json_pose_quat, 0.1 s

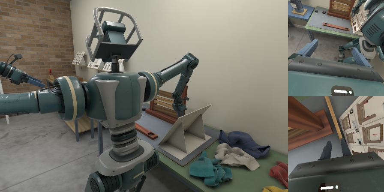R 56 -636 136, -5 -35 -93, -99 13 0, 30. L 362 258 450, -3 -86 -51, -100 4 -1, 110. Base. Camera -598 386 620, 71 -65 -26, -67 -74 3
{"right": {"position": [0.056, -0.636, 0.136], "rotation": [0.136, 0.647, -0.740, 0.120], "gripper": 0.030}, "left": {"position": [0.362, 0.258, 0.450], "rotation": [0.354, 0.601, -0.629, 0.343], "gripper": 0.110}, "base": [0.000, 0.000, 0.000]}

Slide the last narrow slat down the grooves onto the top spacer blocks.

{"right": {"position": [0.039, -0.649, 0.118], "rotation": [0.123, 0.695, -0.698, 0.123]}}
